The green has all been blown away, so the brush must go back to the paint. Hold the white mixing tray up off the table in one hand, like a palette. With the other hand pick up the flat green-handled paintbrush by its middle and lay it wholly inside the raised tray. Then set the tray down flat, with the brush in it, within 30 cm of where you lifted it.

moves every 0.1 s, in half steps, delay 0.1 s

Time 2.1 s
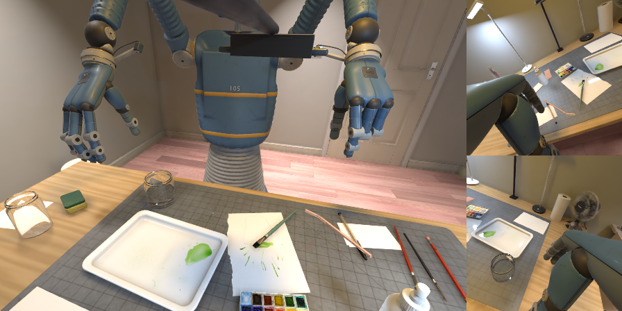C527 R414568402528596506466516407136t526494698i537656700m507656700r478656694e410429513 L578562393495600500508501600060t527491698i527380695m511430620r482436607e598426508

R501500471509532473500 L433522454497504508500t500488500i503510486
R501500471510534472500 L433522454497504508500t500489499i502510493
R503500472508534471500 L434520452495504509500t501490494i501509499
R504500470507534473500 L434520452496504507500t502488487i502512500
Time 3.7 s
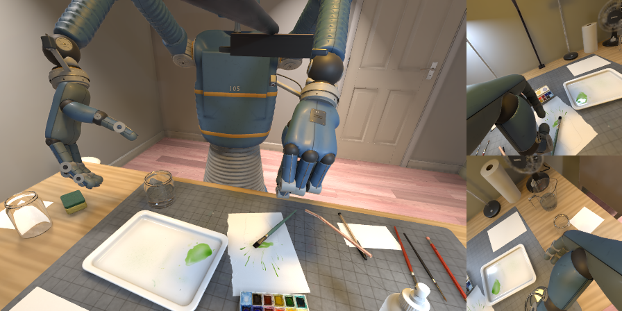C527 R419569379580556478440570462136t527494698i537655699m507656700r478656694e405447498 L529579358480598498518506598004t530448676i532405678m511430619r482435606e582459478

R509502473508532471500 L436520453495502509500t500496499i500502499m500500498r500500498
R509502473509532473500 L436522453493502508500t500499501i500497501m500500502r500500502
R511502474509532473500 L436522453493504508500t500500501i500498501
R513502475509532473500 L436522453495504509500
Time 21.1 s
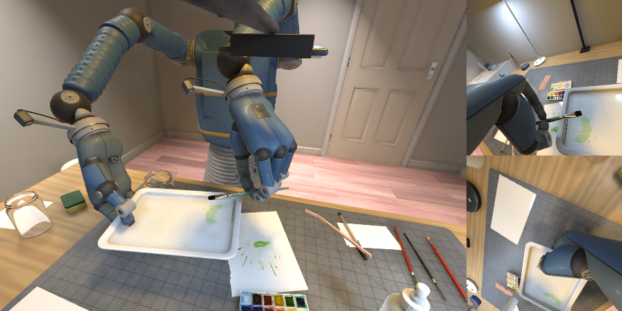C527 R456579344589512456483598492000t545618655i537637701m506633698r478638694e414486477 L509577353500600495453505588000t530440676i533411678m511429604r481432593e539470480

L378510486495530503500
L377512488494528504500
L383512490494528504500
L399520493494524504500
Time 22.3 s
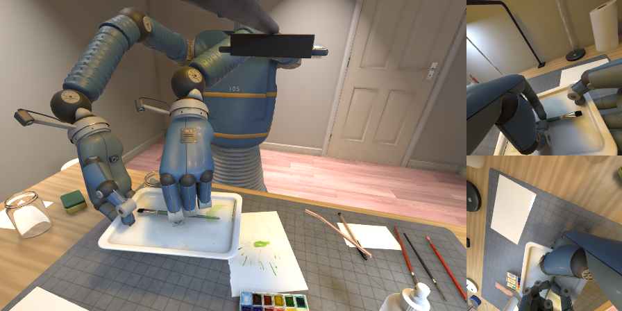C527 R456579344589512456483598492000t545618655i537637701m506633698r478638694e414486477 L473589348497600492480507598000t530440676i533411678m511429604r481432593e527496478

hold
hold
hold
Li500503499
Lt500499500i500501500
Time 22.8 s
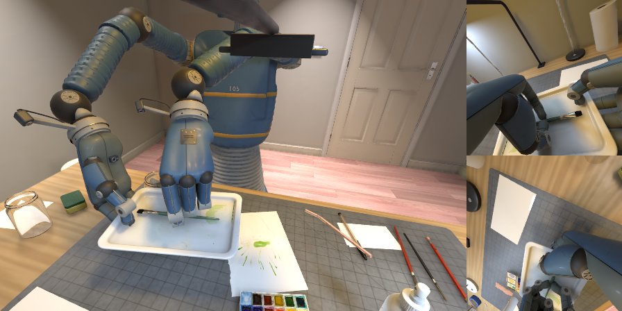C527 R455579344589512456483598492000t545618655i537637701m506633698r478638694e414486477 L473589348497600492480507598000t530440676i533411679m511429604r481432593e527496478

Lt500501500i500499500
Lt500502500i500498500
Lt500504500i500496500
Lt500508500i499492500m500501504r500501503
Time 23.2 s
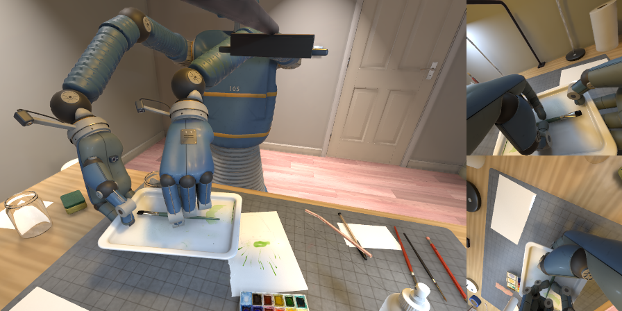C527 R455579344589512456483598492000t545618655i537637701m506633698r478638694e414486477 L473589348497600492480507598000t530442676i533408679m511429604r481432593e527496478

Lt500506500m500501509r500502508
Li499495500m500500510r500501509
Lm500500509r501501508
Lm500500504r501502506
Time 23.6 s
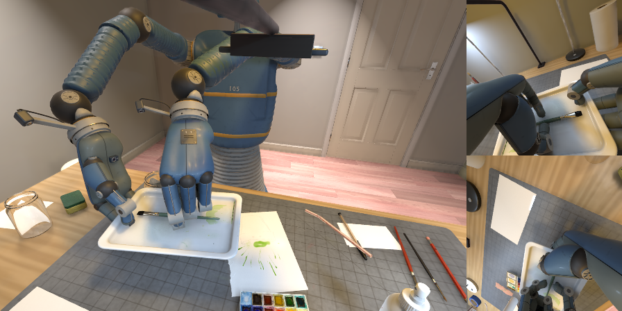C527 R455579344589512456483598492000t545618655i537637701m506633698r478638694e414486477 L473589348497600492480507598007t530448676i532401679m511430615r481434602e527496478

Lm500500504
L506488508m500500503r500501502
L506482508
L504470508m500500502
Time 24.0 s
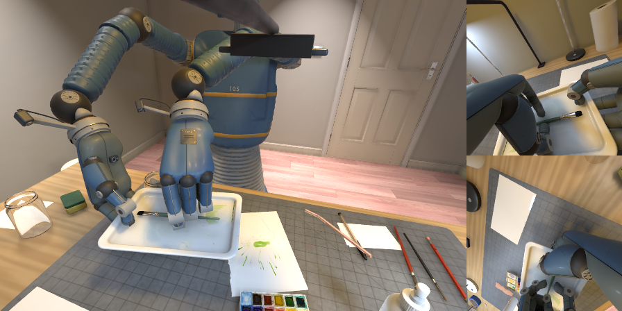C527 R456579344589512456483598492000t545618655i537637701m506633698r478638694e414486477 L473588347497600492479508598007t530448676i532401679m511430619r482436606e527495478

L503464510
L503462510
L504464508
L504476508
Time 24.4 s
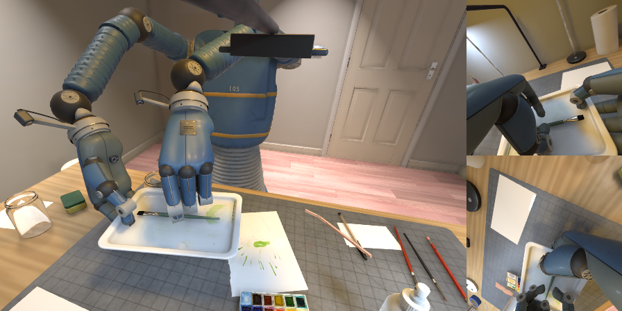C527 R456579344589512456483598492000t545618655i537637701m506633698r478638694e414486477 L473584348497600492479508598007t530448676i532401679m511430620r482436606e528492478

hold
hold
L504496508
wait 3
R501496504 L508500507498502499500
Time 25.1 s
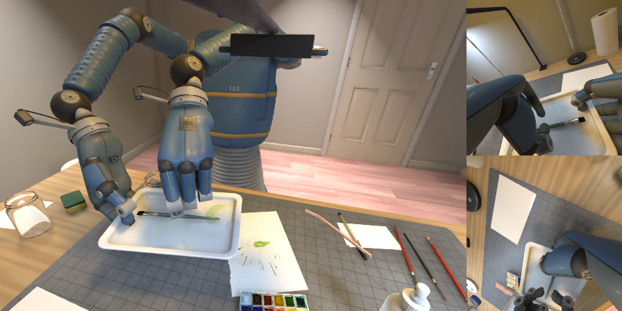C527 R456579344589512456483598492000t545618655i537637701m506633698r478638694e414486477 L473582348497600492479507598007t530448676i532401679m511430620r482436606e528491478

R499498504500500500500 L514506503498504499500
R495502503499500502500 L522516499498506499500
R493504502501500503500 L528526493498506499500
R490508503501500504500 L535536491498508499500
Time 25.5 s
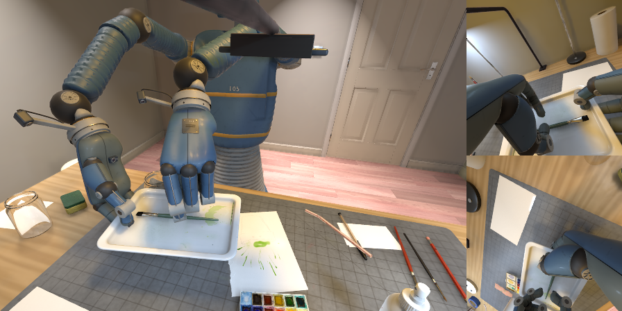C527 R455580344589513456481598492000t545618655i537637701m506633698r478638694e414487477 L476585346498600491482508598007t530448676i532401679m511430620r482436606e529491478

R489512502501500504500 L541540486499510497500
R487514502500500506500 L548540484497510497500e534562475
R485514501500502506500 L551536481497510497500e534566475
R485512501500502506500 L550536483496510499500
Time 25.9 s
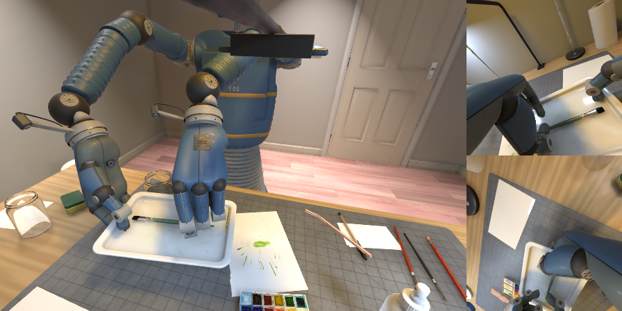C527 R452583343588517456477597493000t545618655i537637701m506633698r478638694e415488477 L483593342500600491489509599007t530448676i532401679m511430620r482436606e535495474

R484512503500502506500 L548532483496510499500
R486512504500500506500 L541528486496510499500
R490510503500500506500 L535528491499508497500
R495504503500500506500 L527524496498506499500
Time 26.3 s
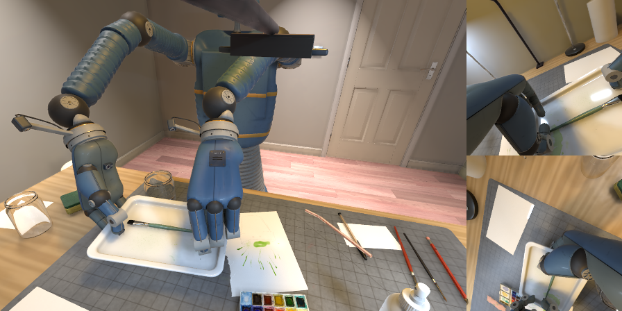C527 R449587343587521456473596493000t545618655i537637701m506633698r478638694e415489476 L490599338500599490495510599007t530448676i532401679m511430620r482436606e540499472

R499500502500500506500 L519522500498504499500
R503498503502500507500r500501499 L511524504
R507496504502500507500 L504524506
R509494503500500506500 L502520507
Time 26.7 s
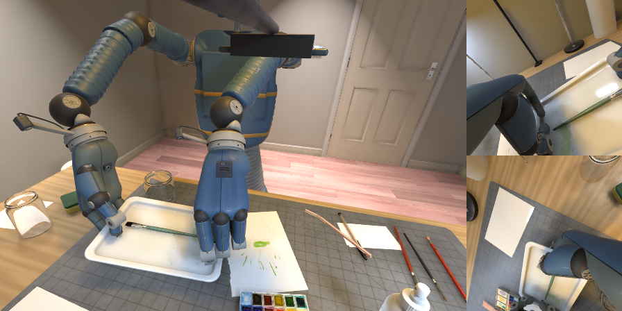C527 R449588343586526456468595493000t545618655i537637701m506633698r478638694e417489476 L492603337501599490497510599007t530448676i532401679m511430620r482436606e541502471

R509494503499500508500r500502500 L503514510
R507494504500500506500r500503500 L503508510
R508492503500500506500r499504500 L503506510
R507494504501500504500 L503506510
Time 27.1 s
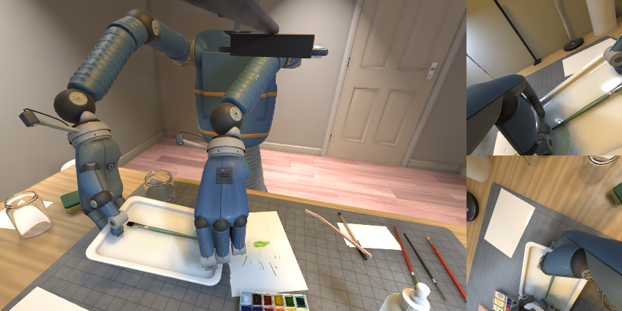C527 R450588343585531456463593494000t545618655i537637701m506633698r478639694e421487476 L493607337501599490496510599007t530448676i532401679m511430620r482436606e540506471

L503508510
L501508509
L501508511
hold
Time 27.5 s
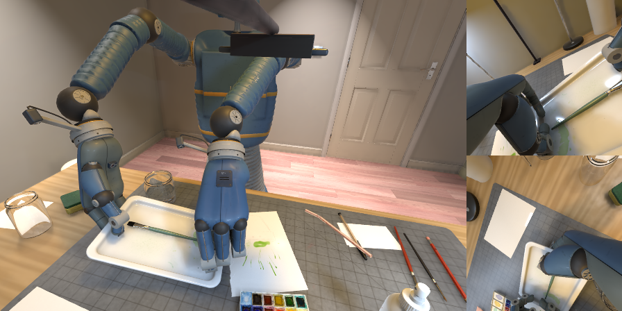C527 R451588343584532456461592494000t545618655i537637701m506633698r478639694e422486476 L492608337501599489497511599007t530448675i532401679m511430620r482436606e540507471

L501506511t500501501
hold
Lt499502501
hold
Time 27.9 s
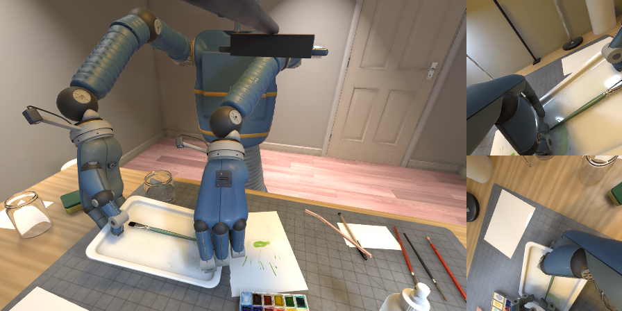C527 R450588343584532456461592494000t545618655i537637701m506633698r477639694e422486476 L492609337500599490497510599006t529447675i532401679m511430620r482436606e540508471

Rt502488513i500499500m500499500r501499500
Rt504476521i500499500m500500501 Lt500503502
Rt504476521i500501500m500500499r502498500
R503496503500500500500t506473518i499500500m500500499r501499500
Rt511480512i500499500m500499500
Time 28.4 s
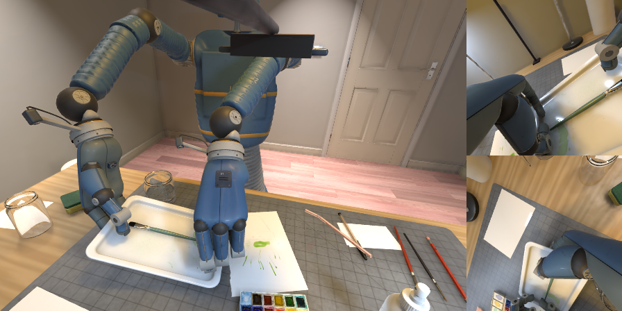C527 R450588343584532456462592494015t549595676i537638701m506634698r479638694e422487476 L492609337500599490497510599007t529448675i532401679m511430620r482436606e540508471

Rt511480510m500499500r499501500 Lt501503503
R503494503t512476509r498502500
Rt513467509r499501500
R503494503t510470505r499502500 Lt500504502
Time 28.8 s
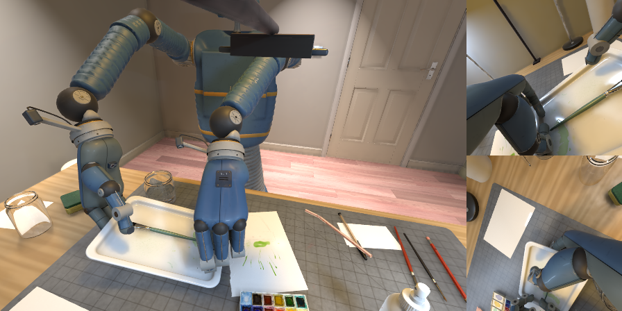C527 R450588343584532456462592494044t564567691i537638701m506634698r478638694e422487476 L492608337500599490497510599007t529448676i532401679m511430620r482436606e540508471

Rt511472501
Rt509480500
Rt507489499
Rt504494500r500502500
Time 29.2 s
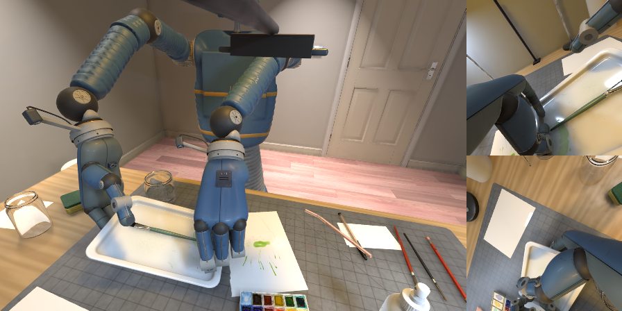C527 R451588343584532456461592494075t576535694i537638701m506634698r478639694e422487476 L492608337500599490497510599007t529448676i532401679m511430620r482436606e540508471

Rt501496500r501501500
hold
R499496504500502500500t500497501
R494496504503502499500
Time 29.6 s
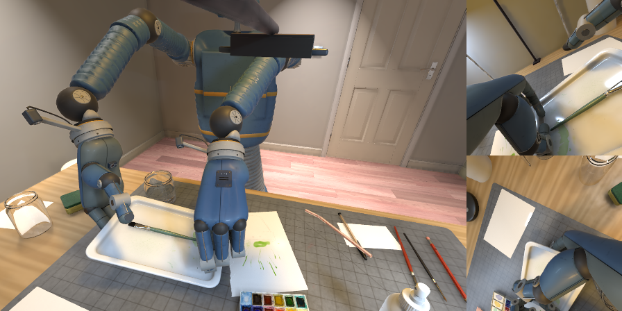C527 R450588343584532456462592495083t580528694i537638701m506634698r479639694e422487476 L492608337500599490497510599007t529448676i532401679m511430620r482436606e540508471

R487498506507504498500t500497501r500500499 Lt501504502
R481500506510506497500t499496500m500499500r499500499
R477498507510506495500t499496500r499500499 Lt500504502
R475498506512506496500r498501500 L504506512
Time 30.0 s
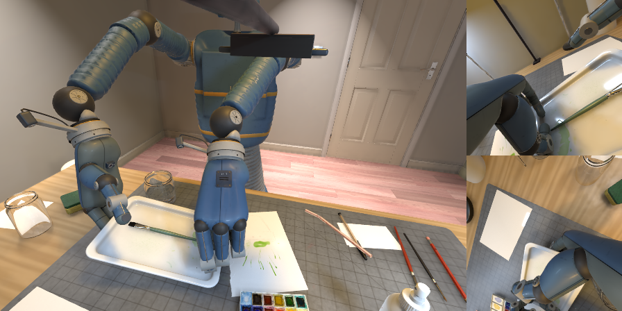C527 R448589343583533455464593500087t579524695i537638701m506635698r478638693e422489475 L492608337500599490496510599007t530449676i532401679m511430620r482436606e540508471

R472498507512506496500r499501501
R474500508512506496500
R474500508512508496500r501500501 Lt499504502
R475500511511506498500
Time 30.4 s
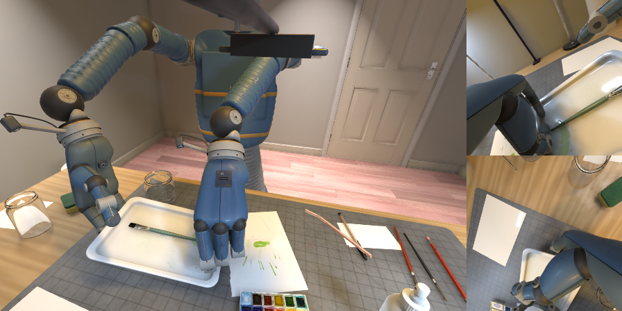C527 R444589343583533455467594508087t579523695i537637701m506634699r477639694e420492475 L492608337500599489497511599008t530449676i532401679m511430620r482436606e540508471

R472500514511506499500 L504506512
R469500517512506502500
R466502520511504506500 Lt499503502
R464502524512502508500 Lt498503502
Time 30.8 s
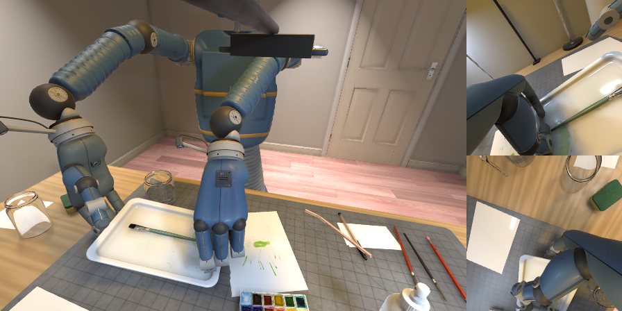C527 R439590345581537454467593517087t579523695i537637701m506633699r478639694e418496475 L492609337500599489497511599008t530449676i532401679m511430620r482436606e540508471

R454502531511500512500 Li499500500
R440498539508500513500
R438476540505500510500 L505504510
R443450538 L505500510
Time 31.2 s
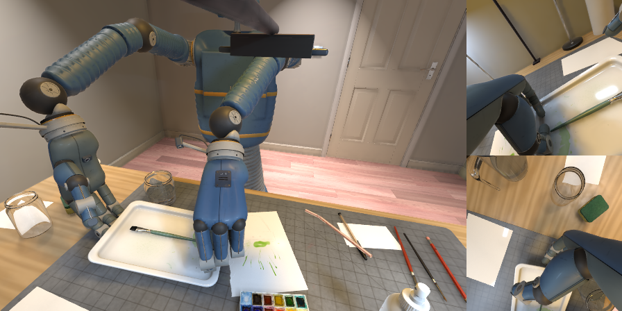C527 R430591349578544456462590522086t579523695i537637701m506632698r478640694e417494475 L492609337500599489497511599008t528450677i532402678m511430620r482436606e540508471

R459418526 L505494510t500502501
R475400519t500502500r500497499 L507488511
R487400513t500506499r500499499 L506482508498500506500t501501500
R494410513t502508499 L506476508498500512500
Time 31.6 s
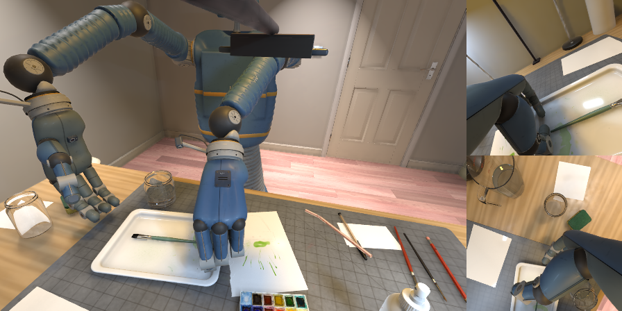C527 R423578353577545456461589523086t579523695i537637701m506633698r478638694e414481478 L492608337501599490497510599009t528451677i532401679m511430620r482436606e540507471

R497430509t503507498r500501500 L510470514497500520500t501498499
R497450508t503504498 L514464526497500527500i500500499
R501472504t502502499 L527462545498500525500i500500499
R503486505 L538466563500500519500t500499499i500500501
